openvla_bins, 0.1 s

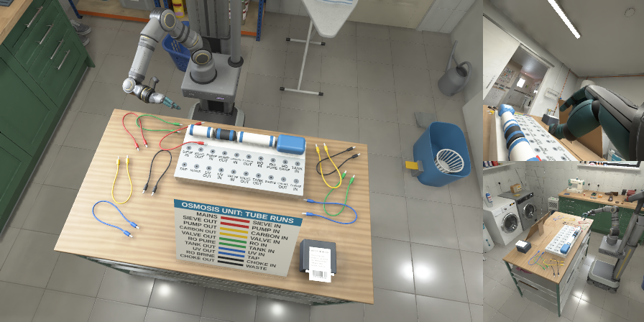R -264 -219 1227, 81 45 37, 32 17 -93, 17, tips 13 19 104, 13 61 105, 5 36 62. Base. Camera 1191, 2 -45 -89

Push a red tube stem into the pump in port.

128 126 143 129 129 126 54 128 128 128 128 128 128 128 128 128 128 128 128
